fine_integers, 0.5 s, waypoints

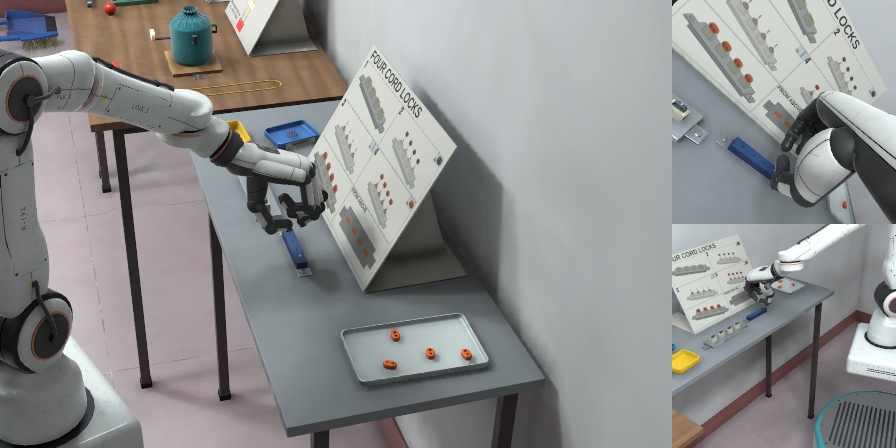R 579 65 58, 10 -27 -96, 93 -31 18, 0, tips 25 53 154, 26 82 156, 9 62 105, -14 57 94, -30 55 85. Base. Camera -268 -1226 1077, 49 68 -55, 82 -58 1
57907,6491,5806,23357,16456,-1097,0,2466,5257,15434,2610,8163,15633,884,6168,10511,-1401,5721,9365,-3006,5542,8468,0,0,0

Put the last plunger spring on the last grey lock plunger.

57135,3658,3404,23495,16357,-903,0,2475,5257,15420,2603,8137,15617,877,6184,10541,-1411,5774,9286,-3047,5573,8455,-2,-2,0
